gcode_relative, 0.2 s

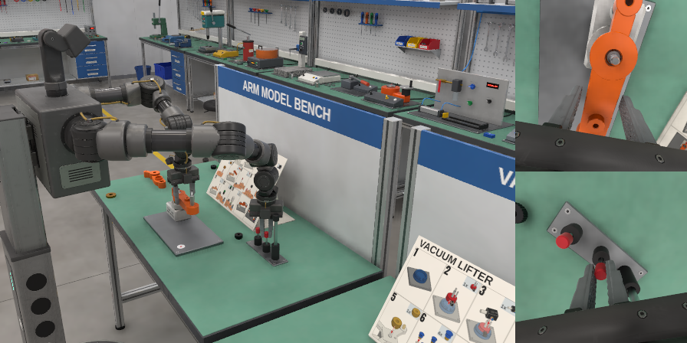R 589 -371 75, 0 0 -100, 77 -64 0, 15. L 450 -27 114, 0 0 -100, 100 -7 0, 52. Base. Camera -312 -1655 907, 52 77 -36, 83 -56 0

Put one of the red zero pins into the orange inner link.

T1 G91 G1 X-0.8 Y2.3 Z32.5 A0.0 B0.0 C0.0 S0.1
T2 G91 G1 X-0.9 Y4.5 Z29.5
